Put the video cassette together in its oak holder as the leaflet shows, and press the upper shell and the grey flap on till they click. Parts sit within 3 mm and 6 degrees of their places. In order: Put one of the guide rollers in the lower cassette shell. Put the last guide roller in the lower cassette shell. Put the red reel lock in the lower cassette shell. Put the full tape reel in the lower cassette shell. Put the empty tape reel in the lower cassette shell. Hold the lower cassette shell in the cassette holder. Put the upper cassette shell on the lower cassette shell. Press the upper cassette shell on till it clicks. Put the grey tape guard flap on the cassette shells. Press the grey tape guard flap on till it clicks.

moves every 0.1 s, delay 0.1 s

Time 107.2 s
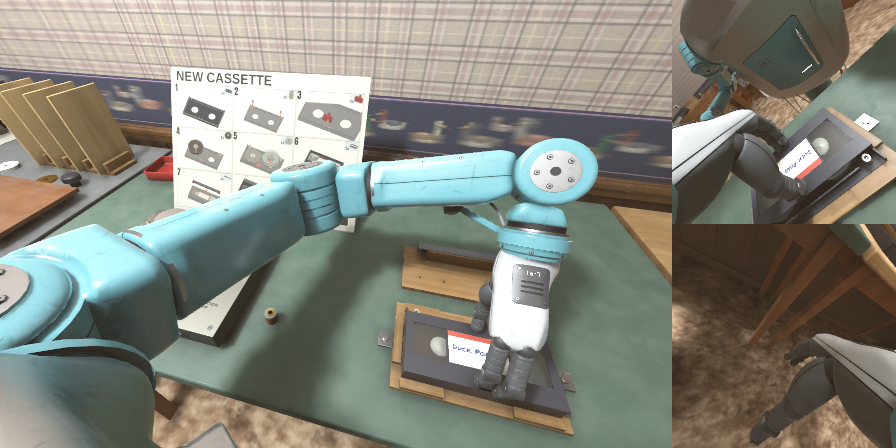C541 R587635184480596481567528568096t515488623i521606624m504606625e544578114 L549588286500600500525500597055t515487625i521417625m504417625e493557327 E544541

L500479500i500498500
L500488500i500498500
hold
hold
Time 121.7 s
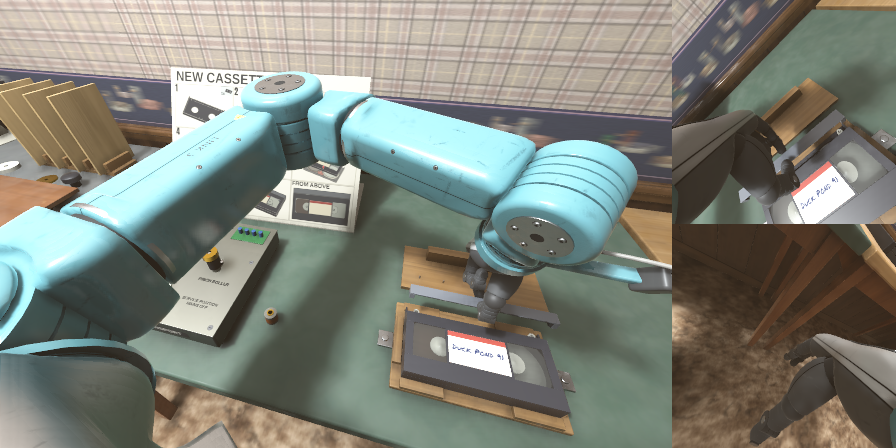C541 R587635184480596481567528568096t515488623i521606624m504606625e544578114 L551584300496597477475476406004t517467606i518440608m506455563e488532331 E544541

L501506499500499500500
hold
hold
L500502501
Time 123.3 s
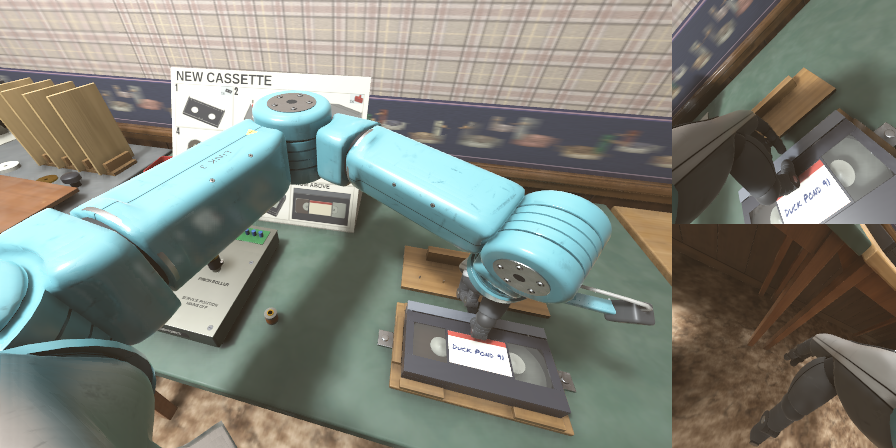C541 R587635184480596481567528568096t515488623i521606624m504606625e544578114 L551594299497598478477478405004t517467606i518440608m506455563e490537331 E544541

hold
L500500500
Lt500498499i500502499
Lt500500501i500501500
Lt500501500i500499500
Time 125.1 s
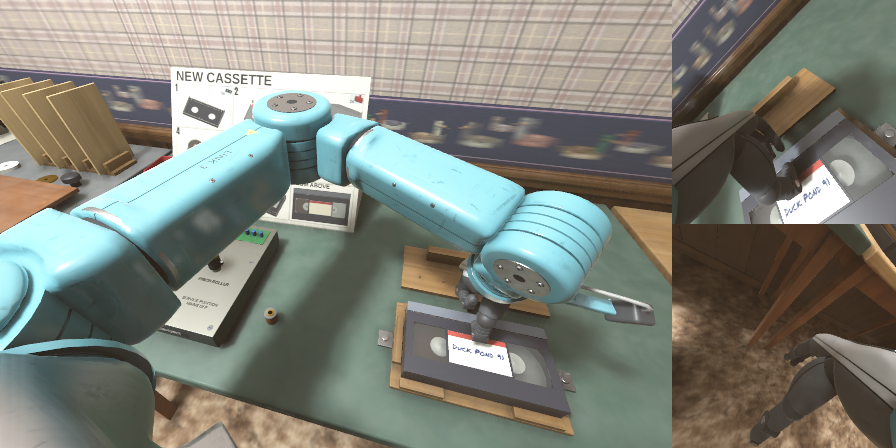C541 R587635184480596481567528568096t515488623i521606624m504606625e544578114 L551594299497598478477478405011t517472607i517435608m507457574e490537331 E544541

L499493496500501501500
L498495491501501501500
L497498487e507489495
L497501486501500501500e508485494
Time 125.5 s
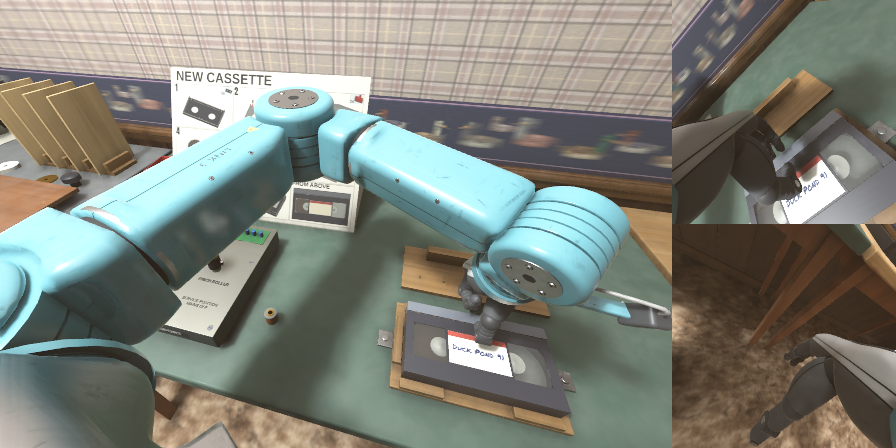C541 R587635184480596481567528568096t515488623i521606624m504606625e544578114 L551591297496598479476479405011t517472607i517435608m507456574e491536330 E544541

L498503491e506490495
L499506496
L500508500
L500511500500501500500
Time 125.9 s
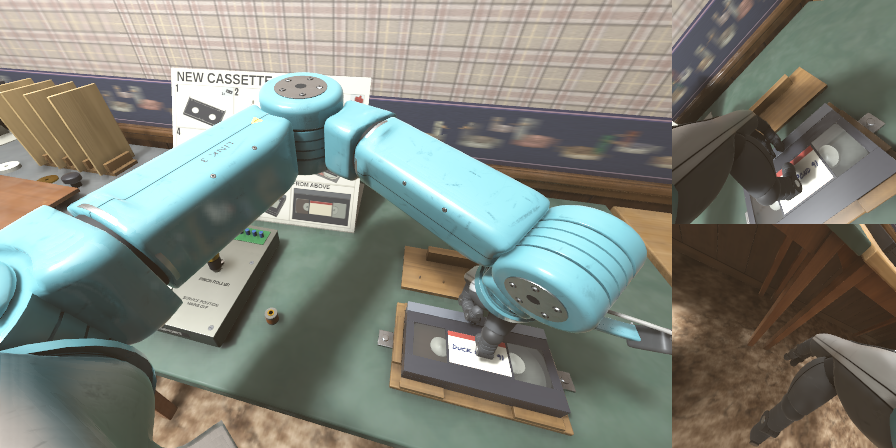C541 R588635184480596481567528568096t515488623i521606624m504606625e545579114 L550592294495598480477480405011t517472607i518435606m507456574e493532329 E544541

L500513499
L500515498i499497504
L500517497i499495506
L500519497i498494507
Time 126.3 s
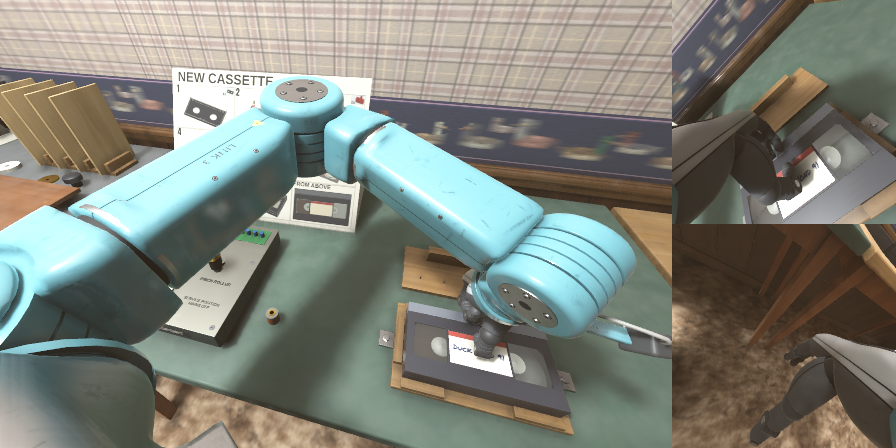C541 R588635184480596481567528568096t515488623i521606624m504606625e545579114 L551594295497598482476482405009t517472607i519438603m507456574e493533329 E544541

L500519496i498493508
L501501500500500500500i498490509
Li497489510
Li498489508
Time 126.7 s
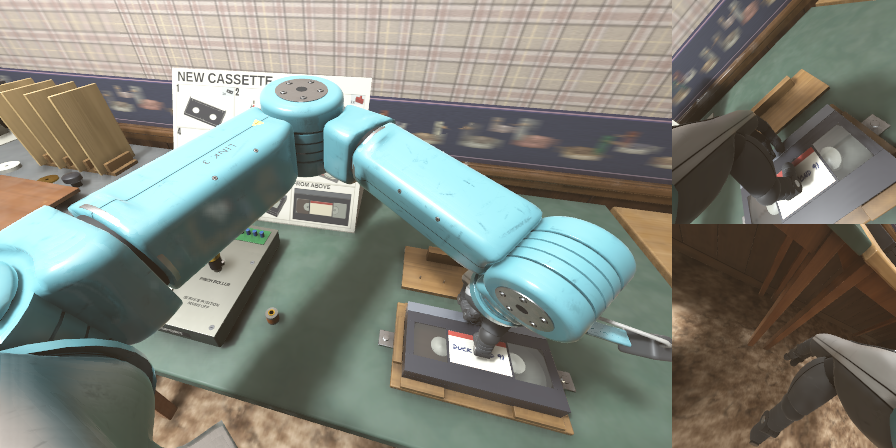C541 R588635184480596481567528568096t515488623i521606624m504606625e545579114 L550593295499599484477484404010t517472607i518437607m507456574e493533329 E544541

Li498489506
Li498489505
hold
L500505501i498489504
L500504501i498488504
L500503501
L500502501
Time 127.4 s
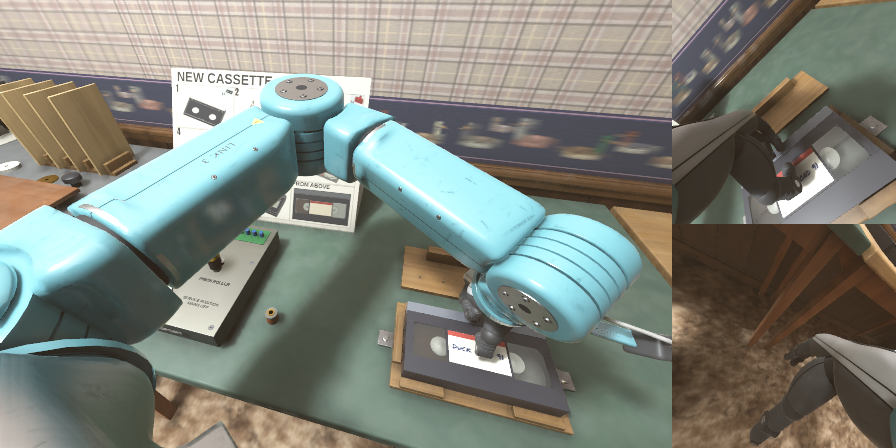C541 R588635184480596481567528568096t515488623i521606624m504606625e545579114 L550592295498599484476484404011t517472607i517435609m507456574e493533329 E544541

hold
L499502501i499493502
L499502501
L499501500499500501500i499495501
L499500500t500499500i500501499
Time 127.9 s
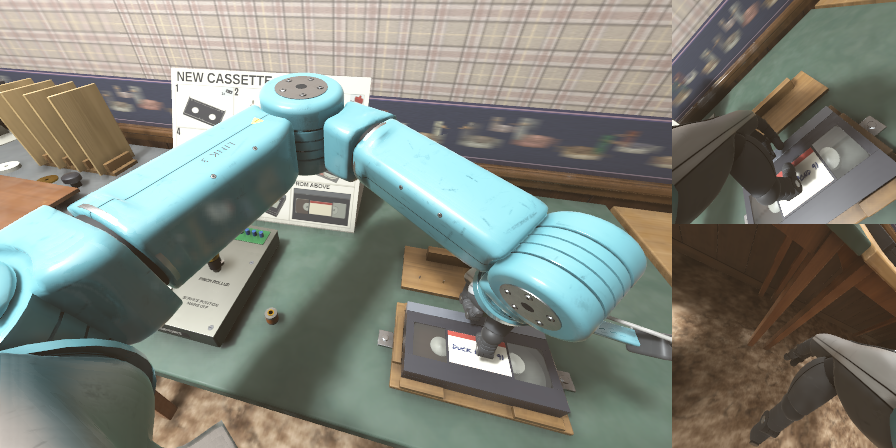C541 R588635184480596481567528568096t515488623i521606624m504606625e544579114 L550592294498599483476483404014t517472607i517430610m507456574e493532329 E544541

L500498501t500497499i501506497m500500499
L500493501t500496498i501509496m500500497
L500488500i501507497
L500483500t500499501i500503500e498487499
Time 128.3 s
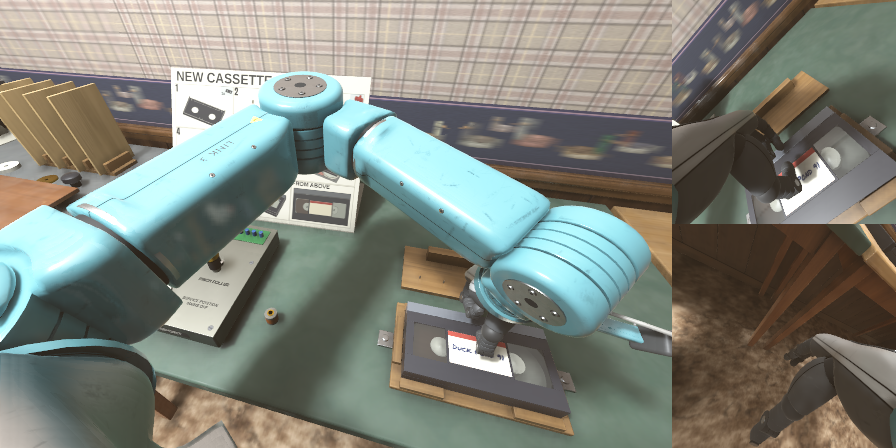C541 R588635184480596481567528568096t515488623i521606624m504606625e544578114 L550590294497598483476483404010t517470606i517434608m507456573e493532328 E544541

L501477501500500499500t500506509i499494508m500500501e497478497
L502471503501501498500t499520517i498481516m500500502e494473497
L502469507503502498500t498526516i498479515m500500503e493475497
L502470508506502498500i499485508e494476496
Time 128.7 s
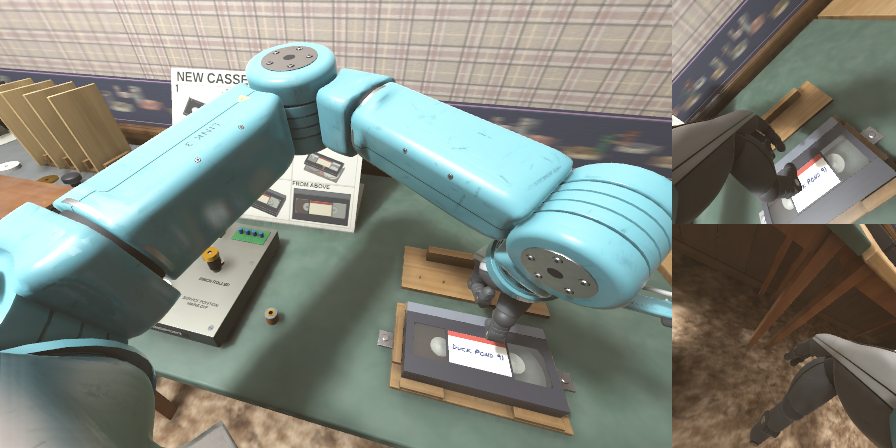C541 R588635184480596481567528568096t515488623i521606624m504606625e545579114 L551581295499599483476483404017t517475614i516429615m507456572e491524328 E544541

L500476502508501500500i500491503e501474490
L498483495509499501500i500495501e507474485
L498490491508498501500t500501500e510477484
L498495492506498501500e508483486
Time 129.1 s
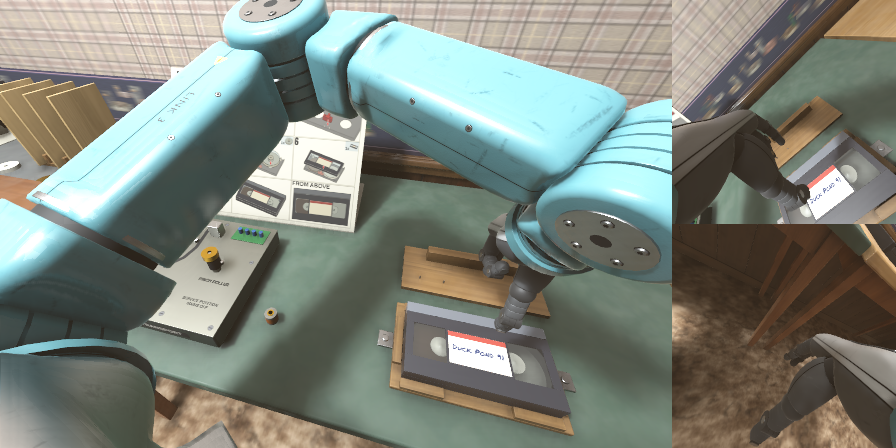C541 R588635184480596481567528568096t515488623i521606624m504606625e544578114 L551571296500600494474494404046t515495624i515412624m507456574e491513324 E544541

hold
hold
hold
hold
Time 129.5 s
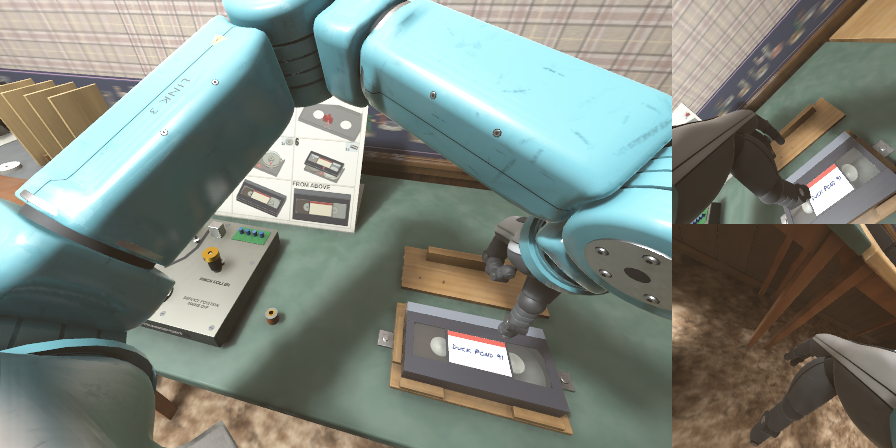C541 R588635184480596481567528568096t515488623i521606624m504606625e545579114 L550570294499600499476499403047t515496623i515411624m507456574e493509320 E544541

hold
hold
hold
hold
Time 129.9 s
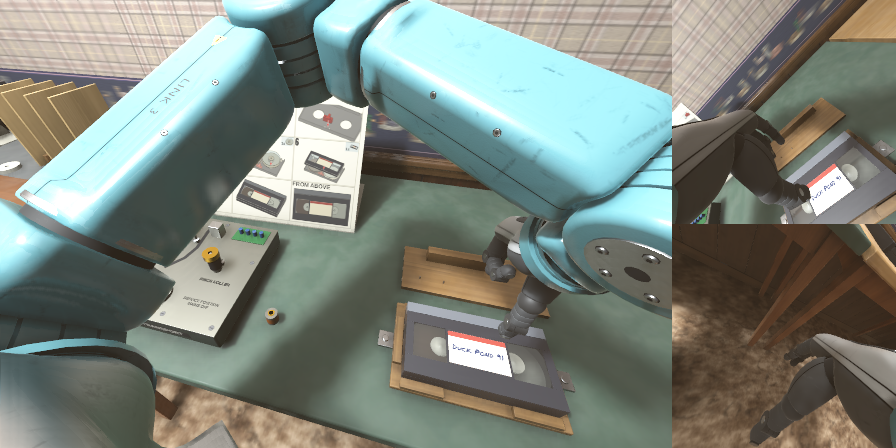C541 R588635184480596481567528568096t515488623i521606624m504606625e545579114 L550570294499600499476499403047t515496623i515411624m507456574e493509321 E544541

hold
hold
hold
hold
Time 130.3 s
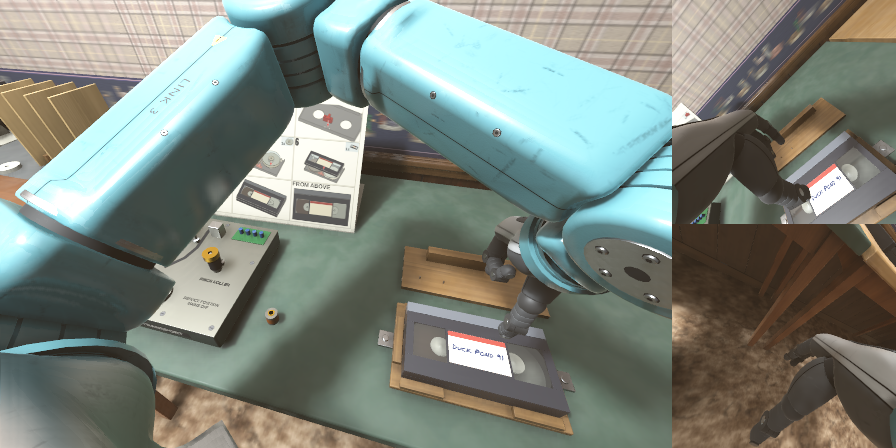C541 R588635184480596481567528568096t515488623i521606624m504606625e545579114 L550570294499600499476499403047t515496623i515411624m507456574e493509321 E544541

done
